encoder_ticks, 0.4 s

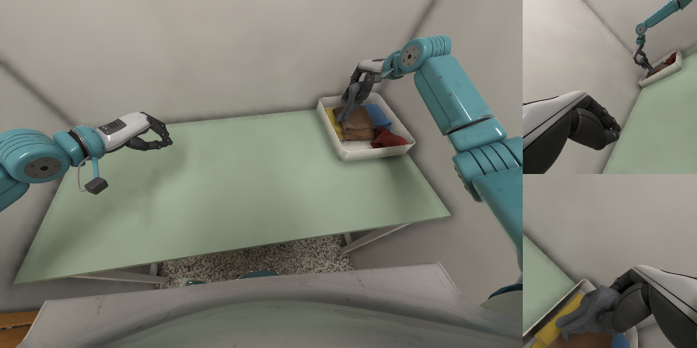R joints 61 39 -33 67 50 -60 2, 676 -371 958, 14 2 -99, 98 11 14, 20, tips 15 27 124, 21 61 125, 4 65 125. L joints 27 68 -30 125 62 -30 7, 480 211 986, 36 -30 -88, -67 57 -47, 0, tips 14 -42 123, 22 -50 125, 4 -50 126. Torso joints 308. Base. Head -5 58. Camera 136 -6 1349, 53 -5 -85, -9 -100 0
2737,2494,1678,2814,2612,1363,2071,20,15,27,124,21,61,125,4,65,125,2355,2822,1704,3474,2755,1706,2123,0,14,-42,123,22,-50,125,4,-50,126,308,0,0,2048,1992,2709

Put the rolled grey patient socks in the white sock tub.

2718,2504,1681,2831,2613,1365,2078,19,15,28,124,21,59,125,4,65,125,2355,2822,1704,3474,2755,1706,2123,0,14,-43,122,22,-48,125,5,-50,124,308,0,0,2048,1992,2709
